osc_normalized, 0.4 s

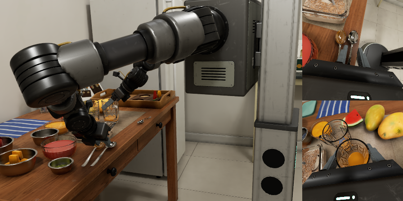R 645 -110 850, 73 22 -64, 29 -96 0, 81. L 431 216 810, 13 -71 -69, -98 -18 0, 30. Base. Camera -174 960 1178, 46 -86 -23, -88 -47 -4

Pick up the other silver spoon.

[-0.153, 0.030, 0.336, -0.006, 0.004, 0.085, -0.29, 0.000, 0.000, 0.000, 0.000, 0.000, 0.000, 0.45, 0.000, 0.000, 0.000]
